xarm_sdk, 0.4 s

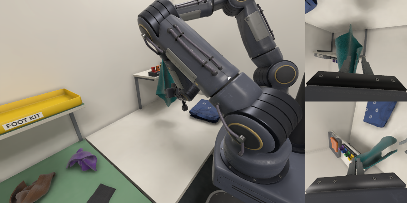R 557 -160 489, 31 -64 -71, -31 64 -71, 2. L 505 -80 277, 83 -47 -31, 50 87 0, 33. Base. Camera 51 542 563, 63 -66 -41, -75 -66 -9
right.set_servo_cartesian([556.9, -159.6, 488.6, -134.9, -0.2, -154.3])
right.set_gripper_position(19)
left.set_servo_cartesian([505.4, -79.7, 276.6, -179.3, 72.1, 150.8])
left.set_gripper_position(258)
base.move(0.0, 0.0, 0.0)

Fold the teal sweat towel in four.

right.set_servo_cartesian([556.6, -159.8, 488.8, -134.9, -0.1, -154.4])
right.set_gripper_position(0)
left.set_servo_cartesian([545.2, -99.3, 266.6, -179.8, 72.1, 150.4])
left.set_gripper_position(257)
base.move(-0.1, 0.1, 0.0)
